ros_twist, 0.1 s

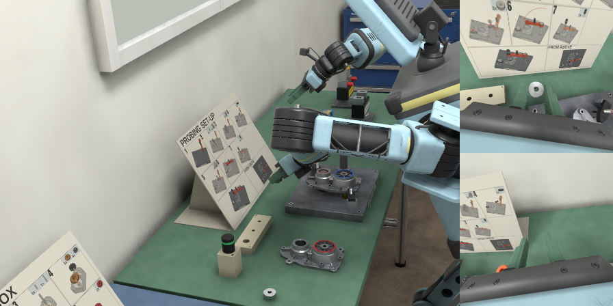R 551 -286 225, 73 10 -67, 14 -99 0, 33. L 499 69 112, 68 -26 -69, -36 -93 0, 29. Base. Camera 2 1559 902, 36 -84 -41, -93 -36 -8

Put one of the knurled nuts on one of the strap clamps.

right_twist: {linear: {x: -0.003, y: -0.002, z: -0.001}, angular: {x: 0.00, y: 0.00, z: 0.00}}
right_gripper: {position: 0.033}
left_twist: {linear: {x: -0.075, y: -0.166, z: 0.021}, angular: {x: -0.01, y: 0.05, z: -0.66}}
left_gripper: {position: 0.016}
cmd_vel: {linear: {x: 0.000, y: 0.000}, angular: {z: 0.00}}
